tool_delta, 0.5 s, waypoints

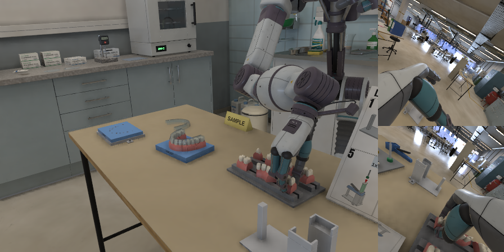R 231 405 667, 0 100 0, -81 0 -58, 12, tips 21 36 153, 23 81 155, 8 54 91. L 324 -15 636, -90 39 18, 22 5 98, 119, tips 21 13 152, 30 -130 154, 6 -130 154. Camera 449, -2 34 94, 100 6 0

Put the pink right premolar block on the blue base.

R498500476500500500488t501508498i501492498m500500492 L500500500
